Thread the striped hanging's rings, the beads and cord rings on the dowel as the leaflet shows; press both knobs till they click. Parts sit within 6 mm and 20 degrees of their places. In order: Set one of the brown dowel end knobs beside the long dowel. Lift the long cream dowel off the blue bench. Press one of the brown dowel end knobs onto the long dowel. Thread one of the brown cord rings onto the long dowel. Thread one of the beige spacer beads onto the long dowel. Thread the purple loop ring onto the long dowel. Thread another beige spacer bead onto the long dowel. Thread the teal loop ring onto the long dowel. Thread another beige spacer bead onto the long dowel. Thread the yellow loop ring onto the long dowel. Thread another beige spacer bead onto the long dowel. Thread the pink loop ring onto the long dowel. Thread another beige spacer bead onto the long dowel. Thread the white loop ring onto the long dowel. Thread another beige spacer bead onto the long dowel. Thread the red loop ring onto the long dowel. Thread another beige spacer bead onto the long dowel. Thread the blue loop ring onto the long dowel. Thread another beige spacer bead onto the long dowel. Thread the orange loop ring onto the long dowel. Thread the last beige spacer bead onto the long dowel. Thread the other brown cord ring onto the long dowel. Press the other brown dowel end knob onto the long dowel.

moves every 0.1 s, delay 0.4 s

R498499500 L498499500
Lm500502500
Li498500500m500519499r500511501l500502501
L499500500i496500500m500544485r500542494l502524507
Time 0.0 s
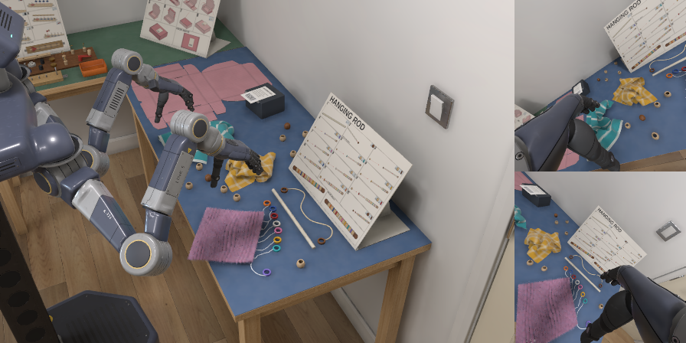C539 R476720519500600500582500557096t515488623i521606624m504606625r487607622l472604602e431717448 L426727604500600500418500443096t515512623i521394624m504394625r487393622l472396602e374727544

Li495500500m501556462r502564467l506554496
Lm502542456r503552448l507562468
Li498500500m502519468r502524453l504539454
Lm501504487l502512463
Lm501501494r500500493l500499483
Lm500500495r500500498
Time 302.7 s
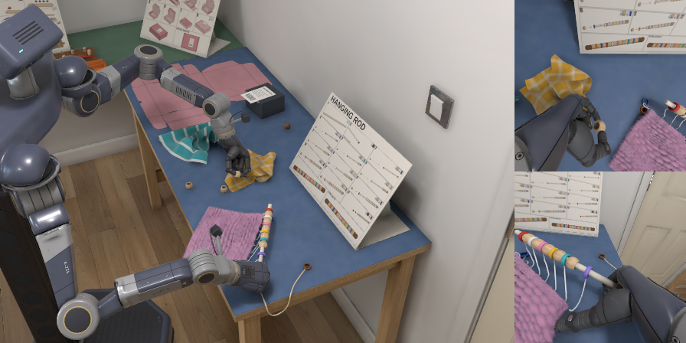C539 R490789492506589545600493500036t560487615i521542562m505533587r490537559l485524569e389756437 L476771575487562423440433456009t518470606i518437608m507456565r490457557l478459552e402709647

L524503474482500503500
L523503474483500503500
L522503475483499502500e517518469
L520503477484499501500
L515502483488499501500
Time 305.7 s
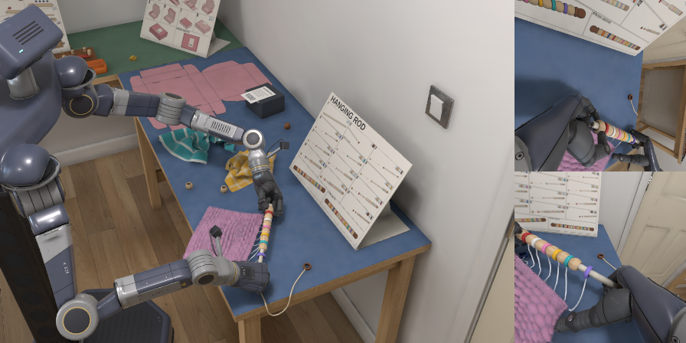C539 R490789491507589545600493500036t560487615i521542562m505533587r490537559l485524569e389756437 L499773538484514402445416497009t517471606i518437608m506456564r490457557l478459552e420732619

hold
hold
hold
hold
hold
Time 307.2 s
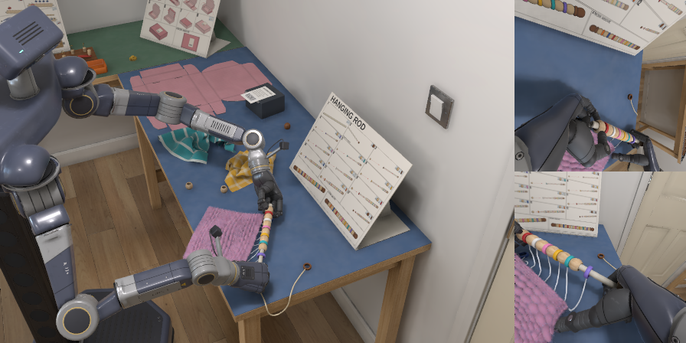C539 R490789491507589545600493500036t560487615i521542562m505533587r490537559l485524569e389756437 L499773538484514402445416497009t517471606i518437608m506456564r490457557l478459552e420731619

hold
hold
hold
hold
hold
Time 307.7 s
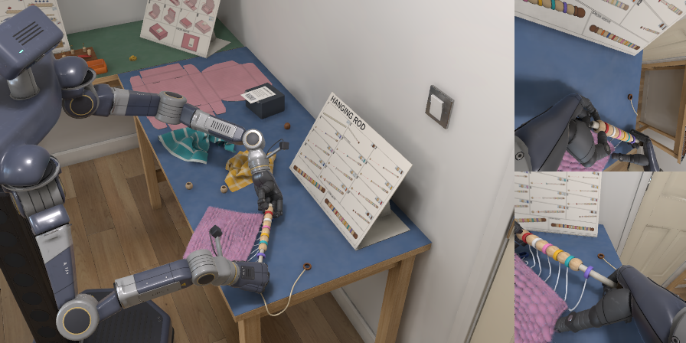C539 R490789491507589545600493500036t560487615i521542562m505533587r490537559l485524569e389756437 L499773538484514402445416497009t517471606i518437608m506456564r490457557l478459552e420731619

hold
hold
hold
hold
hold
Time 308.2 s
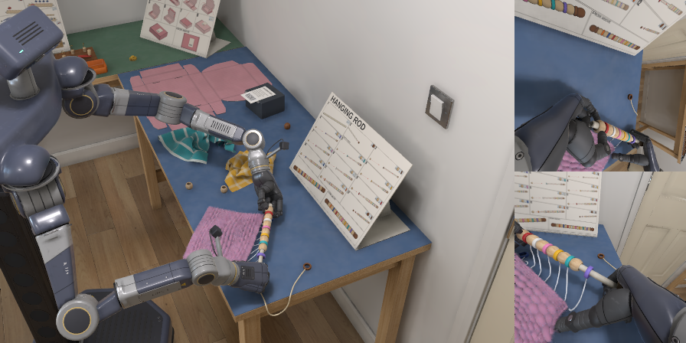C539 R490789491507589545600493500036t560487615i521542562m505533587r490537559l485524569e389756437 L499773538484514402445416497009t517471606i518437608m506456564r490457557l478459552e420731619

hold
hold
hold
hold
hold
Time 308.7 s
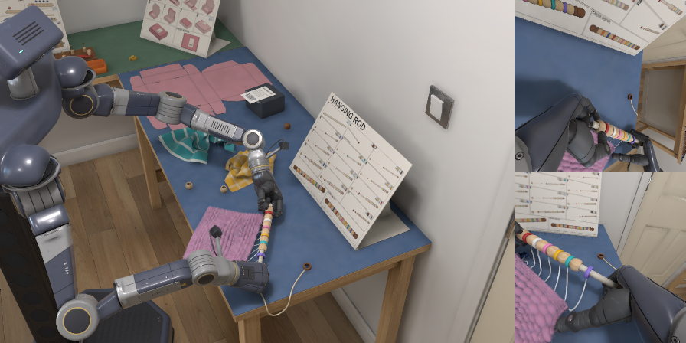C539 R490789491507589545600493500036t560487615i521542562m505533587r490537559l485524569e389756437 L499773538484514402445416497009t517471606i518437608m506456564r490457557l478459552e420731619

hold
hold
hold
hold
hold
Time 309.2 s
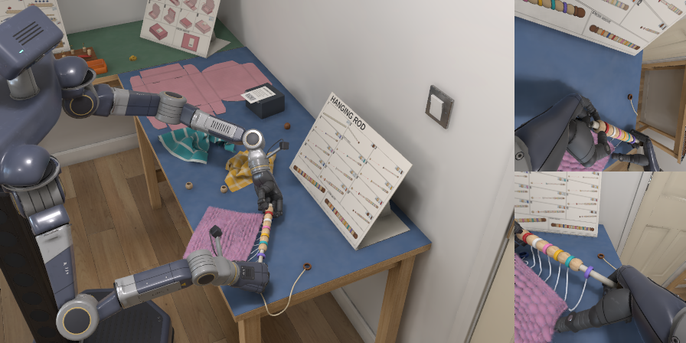C539 R490789491507589545600493500036t560487615i521542562m505533587r490537559l485524569e389756437 L499773538484514402445416497009t517471606i518437608m506456564r490457557l478459552e420731619

hold
hold
hold
hold
hold
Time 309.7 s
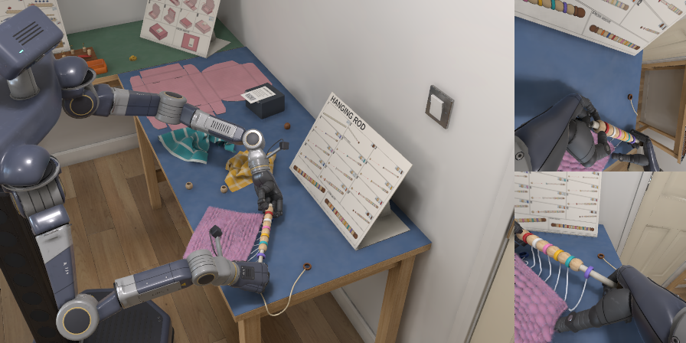C539 R490789491507589545600493500036t560487615i521542562m505533587r490537559l485524569e389756437 L499773538484514402445416497009t517471606i518437608m506456564r490457557l478459552e420731619

hold
hold
hold
hold
hold
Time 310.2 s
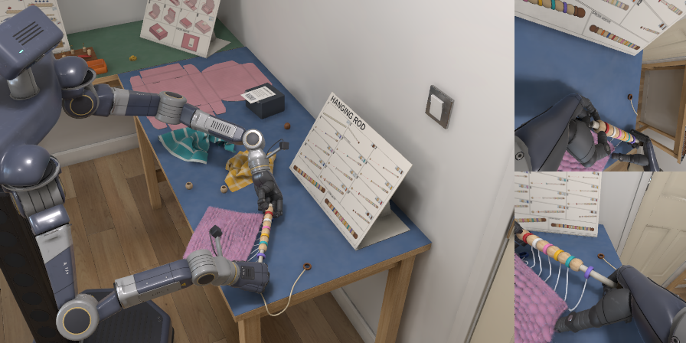C539 R490789491507589545600493500036t560487615i521542562m505533587r490537559l485524569e389756437 L499773538484514402445416497009t517471606i518437608m506456564r490457557l478459552e420731619

hold
hold
hold
hold
hold
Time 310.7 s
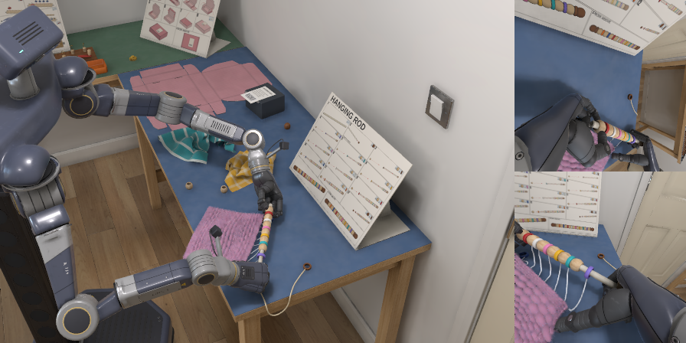C539 R490789491507589545600493500036t560487615i521542562m505533587r490537559l485524569e389756437 L499773538484514402445416497009t517471606i518437608m506456564r490457557l478459552e420731619

hold
hold
hold
hold
hold
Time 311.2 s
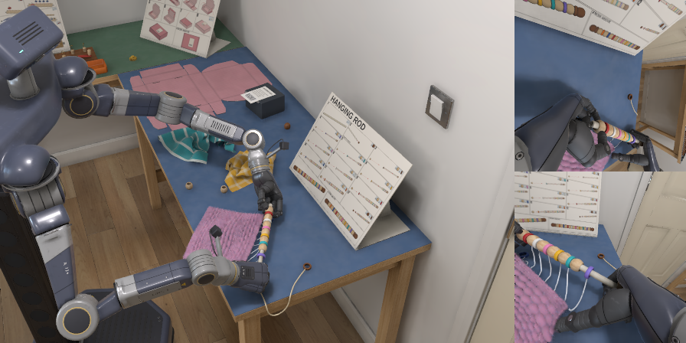C539 R490789491507589545600493500036t560487615i521542562m505533587r490537559l485524569e389756437 L499773538484514402445416497009t517471606i518437608m506456564r490457557l478459552e420731619

hold
hold
hold
hold
Lt499499500
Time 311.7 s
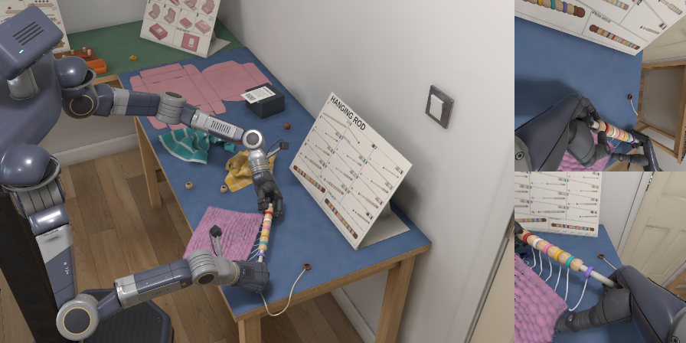C539 R490789491507589545600493500036t560487615i521542562m505533587r490537559l485524569e389756437 L499773538484514402445416497009t517471606i518437608m506456564r490457557l478459552e420731619

Li500502499
Lt500501500i500499500
Lt500502500i500498500
Lt500504501i500497500
Lt499505500i499496500
Lt499505500i499494500m500500502r500500502l500500502
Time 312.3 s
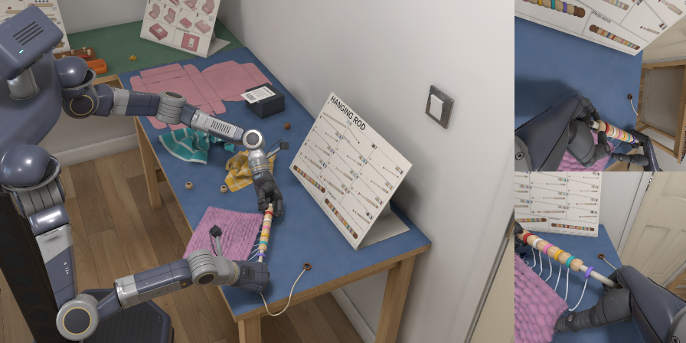C539 R490789491507589545600493500036t560487615i521542562m505533587r490537559l485524569e389756437 L499773538484514402445416497010t517471607i518437608m506456564r490457557l478459552e420731619

Lm500500505r500500504l500500503
Lm500500506r500500504l501502505
Lm500500505r500502505l500501503
L499499501m500501508
L500499504m500500508r500502503l500500502
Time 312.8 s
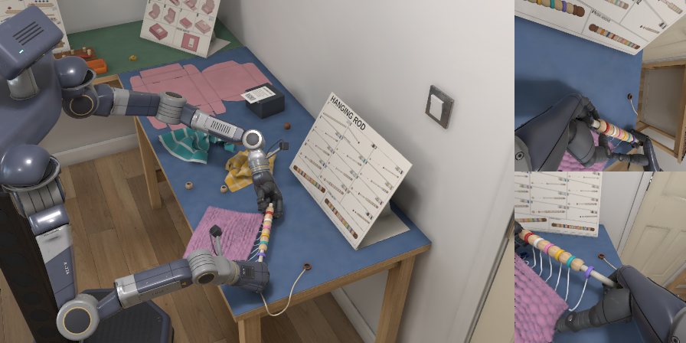C539 R490789492507589545600493500036t560487615i521542562m505533587r490537559l485524569e389756437 L498773538484514402445416497019t517477607i517431608m506456566r490458558l478459553e420731619

L500499507m499499507r500500502
Ri499499501r500501500 L501498513r500500502
Ri499499503 L502498518500500499500m500499499
L502499519501502497500m500500497l501501501
Ri499500503r499502498 L502500515503505495500
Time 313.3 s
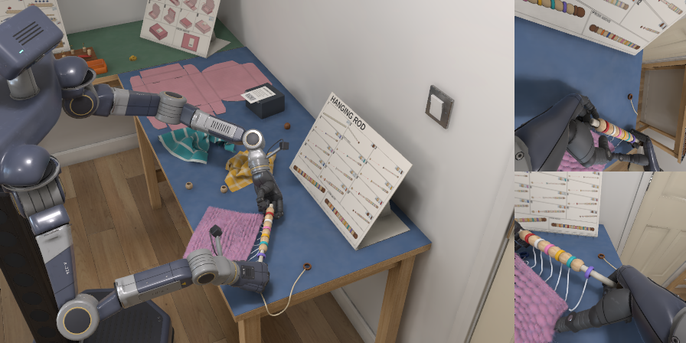C539 R490789492507589545600493500036t560487615i521543562m505533587r490537559l485524569e389756437 L499773539484514402445416497020t516478607i517429608m506457577r490460564l478460558e420731620

R496499499i499500500r499503498 L502502509505508492500m500500498
R493499498i500501498 L501504504507511490500m500501498
R488499496500500500500i501501496r499503498 L500504501508512488500
R484499494 L500504500508511488500
R482499494499500501500e485502498 L499505500507511488500
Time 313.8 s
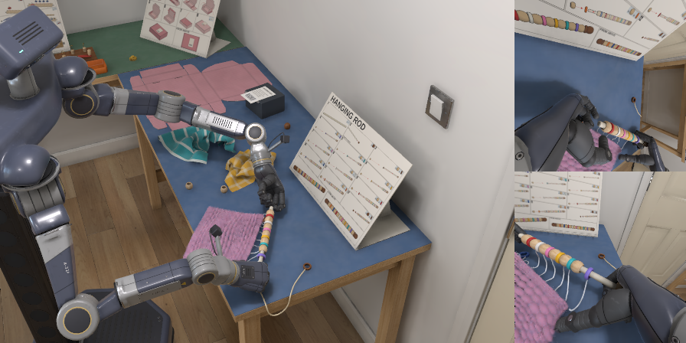C539 R490789492507589545600493500035t560487615i520541566m505533587r490537559l485524569e388756437 L500773547480518404441420497021t516478607i517429608m506456576r490460566l479461560e420730620

R481500494i500499500r500501500e485502498 L500505501507512488500
R483500494i500499501r500502499e485503500 L500504500508512488500
R486500495r501502499e488503501 L500504500508511488500
R491499497499500500500i500500501r500503498 L499504499508511488500
R495499499r500504498 L499504500508512488500
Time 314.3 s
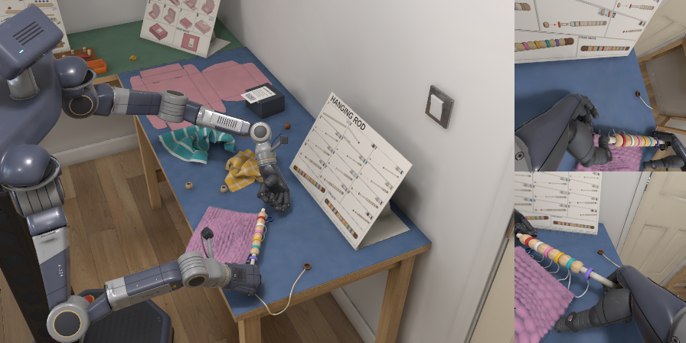C539 R483789489506590544600493500036t560487615i521542563m505533587r490537559l485524569e380758436 L500777548466537414424434501020t516478607i517429608m506457574r490460566l479461560e423728616

Ri500501499r499504498 L499501500507512488500
L499500499507511488500e504492499
L499499499508512488500
L499498499508512488500
L498499498507511488500
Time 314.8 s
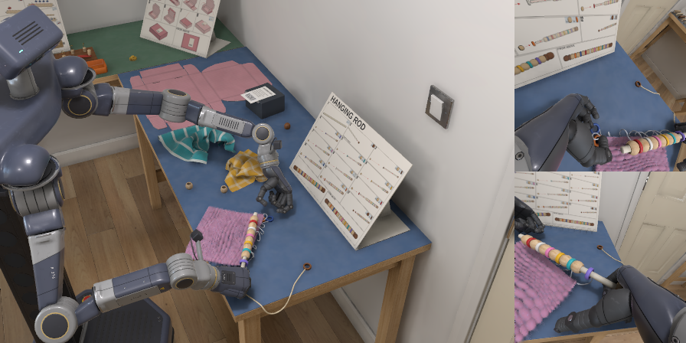C539 R478789487506590543600493500035t560487615i521542565m505533587r491537559l485524569e376759437 L500780549459558430413452511020t516478607i517429608m506457574r490460566l479461560e425726614

L498499499507511488500
R499499500 L498499499508512488500
L498499499508512488500
L498500498507511488500
L498500499507511489500
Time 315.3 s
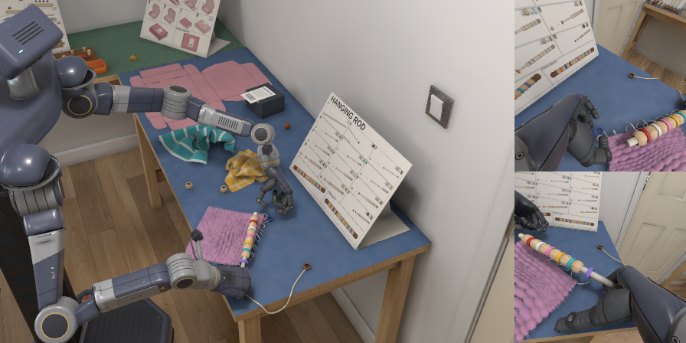C539 R478789487506590543600493500036t560487615i521542564m505533587r491537559l485524569e376759437 L500781548460576448408469525020t516478607i517429608m506457574r490460566l479461560e426723615

L498499499508512489500
L498499499508512488500
L497500499507511488500
L497500500507511488500e500495504
L497500499508512488500
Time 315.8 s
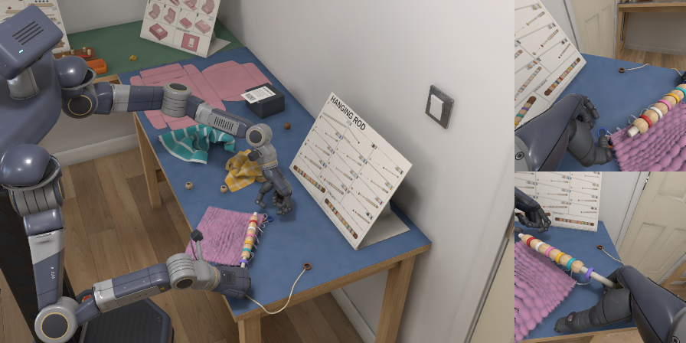C539 R478789487506590543600493500036t560487615i521542564m505533587r491537559l485524569e376759437 L500781549469590469411484542020t516478607i517429608m506457574r490460566l479461560e426721616

L497500499508512488500
L497500499507511489500
L498500500506510490500
L498500500505508492500
L498500500503506494500
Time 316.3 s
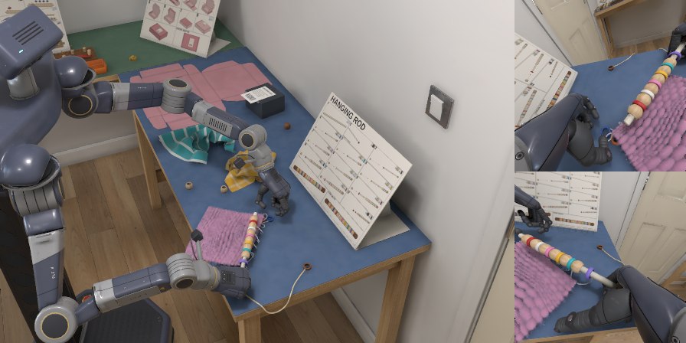C539 R478789487506590543600493500036t560487615i521542564m505533587r491537559l485524569e376759437 L500782548486598489420495560020t516478607i517429608m506457574r490460566l479461560e426719618

L498500500502503497500
hold
hold
hold
hold
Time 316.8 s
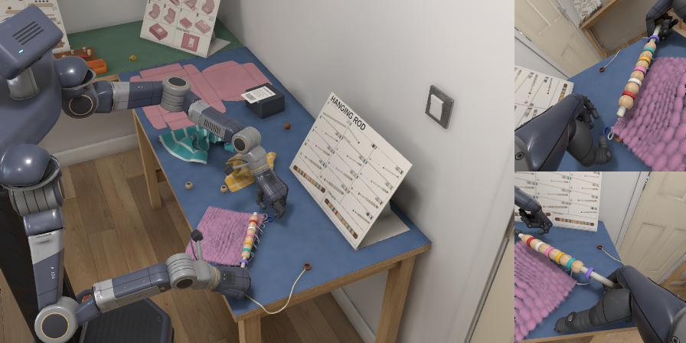C539 R478789487506590543600493500036t560487615i521542564m505533587r491537559l485524569e376759437 L500782549500600499430500571020t516478607i517429608m506457574r490460566l479461560e425718620

L499500500500508499500
L499500500500516499500
L499501500500519500500
L500501501500519500500
L500501501500519500500e506502485
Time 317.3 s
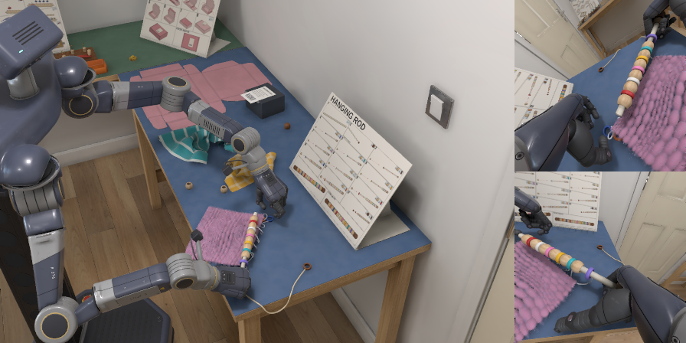C539 R478789487506590543600493500036t560487615i521542564m505533587r491537559l485524569e376759437 L500782549500600500431500572020t516478607i517429608m506457574r490460566l479461560e425719619

L499502500500519500500
L499504500500516500500
L499508500500512500500
L499511501
L499513501500502500500
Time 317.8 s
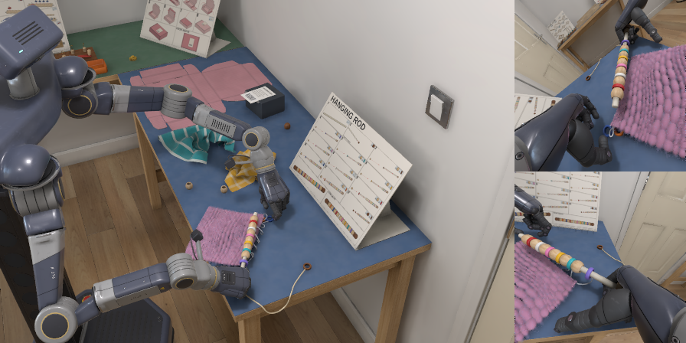C539 R478789487506590543600493500036t560487615i521542564m505533587r491537559l485524569e376759437 L500783549500600500460500592020t516478607i517429608m506457574r490460566l479461560e427722613

L499511501
L499507500
hold
L499500500
hold
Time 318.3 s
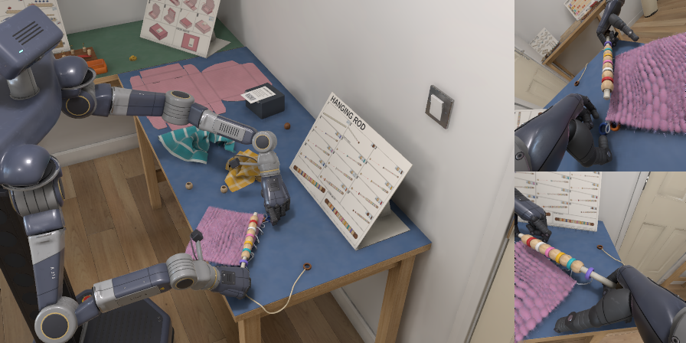C539 R478789487506590543600493500036t560487615i521542564m505533587r491537559l485524569e376759437 L500789549500600500475500597020t516478607i517429608m506457574r490460566l479461560e428725607

hold
Lt500498500i500502500
Lt501495500i501505500
Li501505500
Li501505500
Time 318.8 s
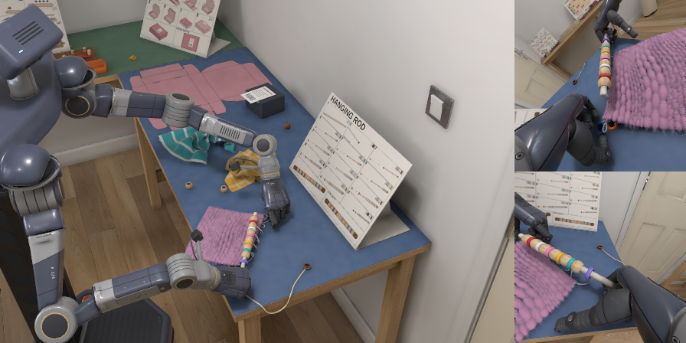C539 R478789487506590543600493500036t560487615i521542564m505533587r491537559l485524569e376759437 L500790549500600500474500597020t516478607i517429608m506457574r490460566l479461560e428725607

Lt500498500i500505500
Li500505500
Lt500498500i500505500
Lt500501499i500501499
Lt500499498i500503498m500499499r500500499l500500499
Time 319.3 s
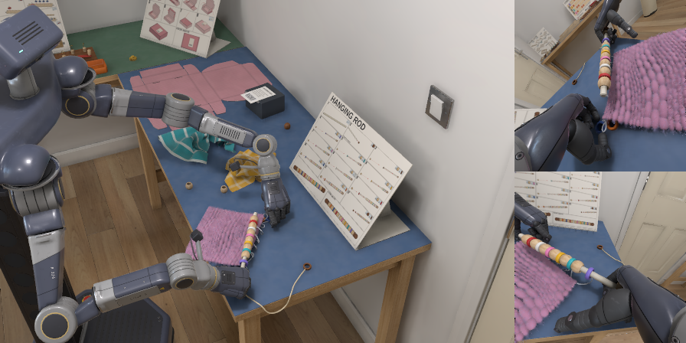C539 R478789487506590543600493500036t560487615i521542564m505533587r491537559l485524569e376759437 L500790549500600500474500597012t517473607i518434608m506457574r490460566l479461560e428725607

Lt501495498i501505498m500500497r500500497l500500497
hold
Lm500500497r500500497
Lm500500497r500500497l501499498
Li501506497m500500497l501499498
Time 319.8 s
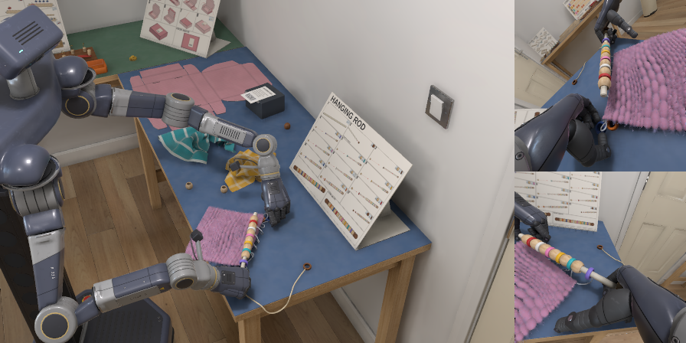C539 R478789487506590543600493500036t560487615i521542564m505533587r491537559l485524569e376759437 L500790549500600500474500597010t517473606i518438607m506457573r490460566l479461559e428725607

Lm500500497r500500497l501499498
Lt500496498m500500497r500500497l500500498
hold
L500499501m500499498r500499498l500499498
L505496500
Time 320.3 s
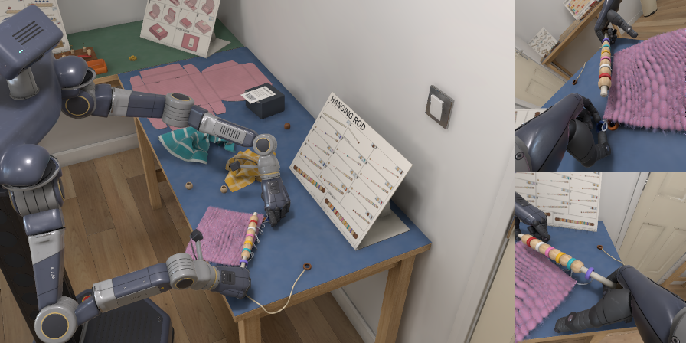C539 R478789487506590543600493500036t560487615i521542564m505533587r491537559l485524569e376759437 L500790549500600500474500597009t518471607i518437608m506457568r490460561l479460555e428725607

L507491500
L506485500i501506498r499499499
L503484500
L500486500
L499491501
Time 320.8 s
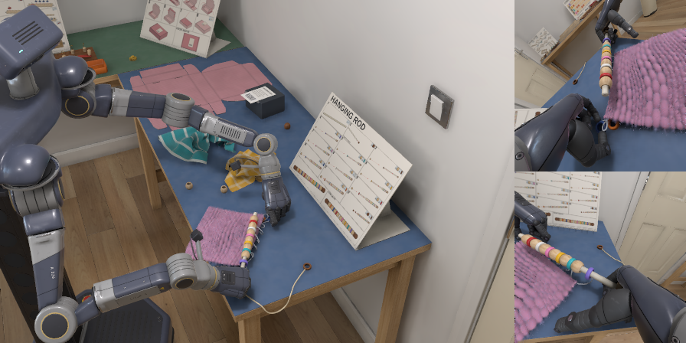C539 R478789487506590543600493500036t560487615i521542564m505533587r491537559l485524569e376759437 L502789549500600500475500597009t518471607i518437608m506456565r490459558l479459552e429724605

L499495501
hold
hold
hold
hold
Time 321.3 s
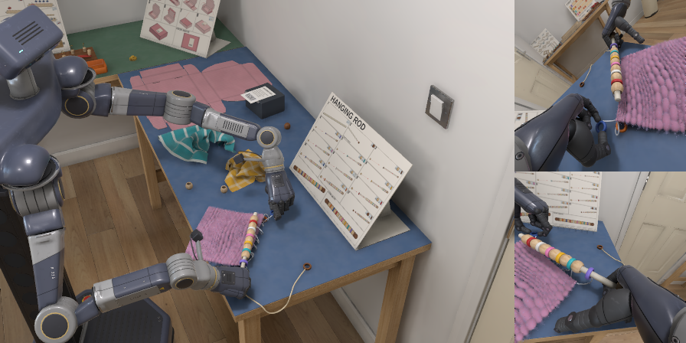C539 R478789487506590543600493500036t560487615i521542564m505533587r491537559l485524569e376759437 L504783549500600500474500597009t518471607i518437609m506456565r490458557l479459552e430721605

L497496498497496505500
L495492495495491510500
L494491494494488513500e503495495
L495491494493488513500
L494491495493488513500
L494492495494488513500
L494492495494489513500
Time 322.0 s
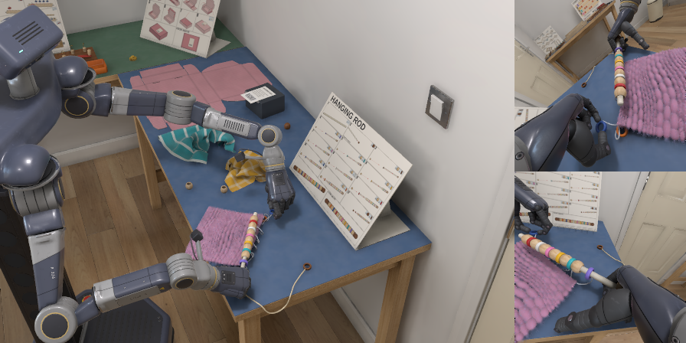C539 R478789487506590543600493500036t560487615i521542564m505533587r491537559l485524569e376759437 L502781547491599494466502594009t518471607i518437609m506456565r490458557l479459552e431721604

L493492494493489513500
L493493495493488513500
L494492495494488513500
L494492495494489513500
L494493495494489513500
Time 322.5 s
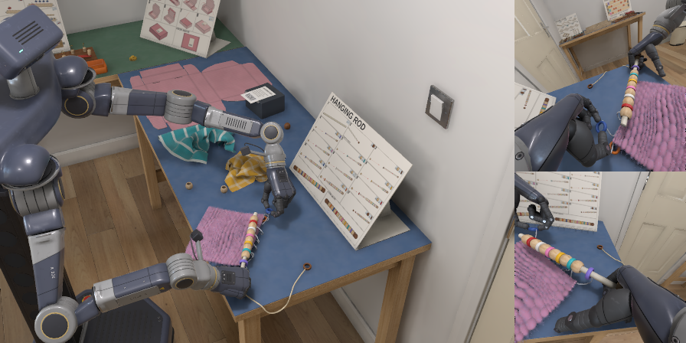C539 R478789487506590543600493500036t560487615i521542564m505533587r491537559l485524569e376759437 L499776543470593477445502584009t518471607i518437609m506456565r490458557l479459552e430721604

L494493496493488513500
L494493497493488512500
L496496501494488512500e496505508
L499498504494488513500e497503505
L502500507493489513500
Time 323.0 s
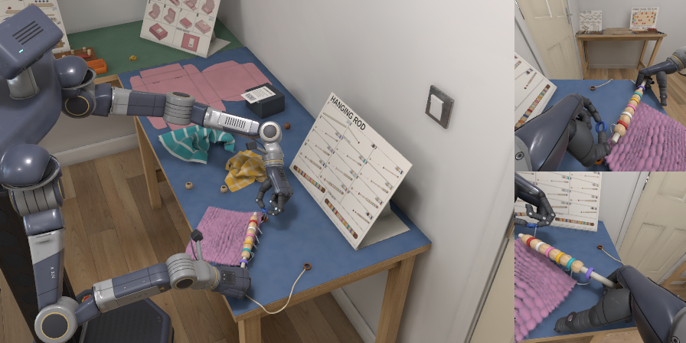C539 R478789487506590543600493500036t560487615i521542564m505533587r491537559l485524569e376759437 L496772539455579458428496570009t518471607i518437609m506456565r490458557l479459552e429724607

L503502510493489513500
L503503510494488513500
L503502510494488513500
L503502510494489513500
L503502511494489512500
